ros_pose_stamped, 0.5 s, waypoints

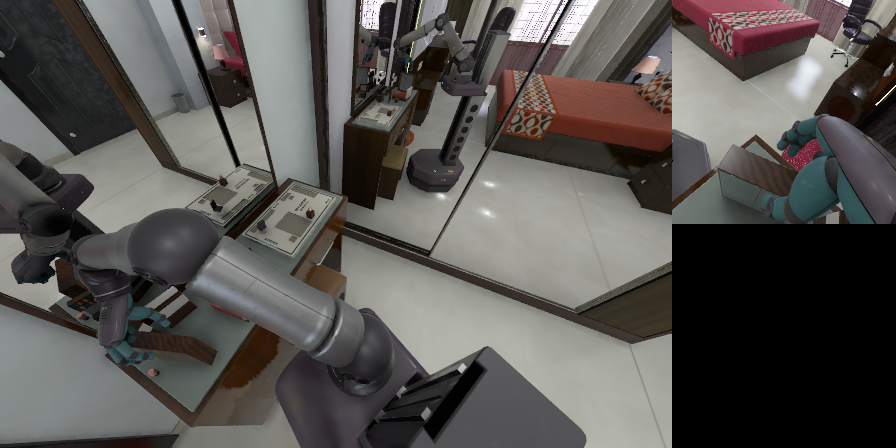R 390 358 188, -24 -25 -94, -72 69 0, 55, tips 15 11 124, 24 82 126, 6 82 125, -10 40 66, -21 39 60. Base. Head -38 48. Camera 5 108 774, 53 -41 -75, -61 -79 0
pose: {position: {x: 0.3897, y: 0.3583, z: 0.1878}, orientation: {x: 0.388, y: -0.905, z: 0.069, w: 0.159}}
gripper: {position: 0.0554}
thumb: {thumb_x: 0.0154, thumb_y: 0.0113, thumb_z: 0.1240}
index: {index_x: 0.0242, index_y: 0.0816, index_z: 0.1256}
middle: {middle_x: 0.0059, middle_y: 0.0819, middle_z: 0.1253}
ring: {ring_x: -0.0098, ring_y: 0.0403, ring_z: 0.0657}
little: {little_x: -0.0215, little_y: 0.0390, little_z: 0.0599}
base: {forward: 0.0000, left: 0.0000, turn_left: 0.000}
head: {pan: -0.657, tilt: 0.843}

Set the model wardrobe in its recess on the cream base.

pose: {position: {x: 0.3891, y: 0.3584, z: 0.1873}, orientation: {x: 0.388, y: -0.905, z: 0.068, w: 0.159}}
gripper: {position: 0.0552}
index: {index_x: 0.0241, index_y: 0.0818, index_z: 0.1256}
middle: {middle_x: 0.0059, middle_y: 0.0819, middle_z: 0.1252}
ring: {ring_x: -0.0099, ring_y: 0.0403, ring_z: 0.0653}
little: {little_x: -0.0208, little_y: 0.0390, little_z: 0.0591}
base: {forward: -0.0002, left: -0.0002, turn_left: 0.000}
head: {pan: -0.655, tilt: 0.843}
